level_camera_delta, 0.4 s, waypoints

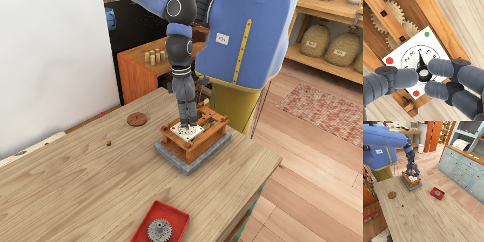R 40 532 619, 14 99 -7, 13 -9 -99, 9, tips 0 -18 159, 15 14 161, -15 12 160. Base. Camera 687, 2 65 76, 100 -4 0

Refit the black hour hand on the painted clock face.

R502496499510500511491t500504498i500495498m500497499 B500500499
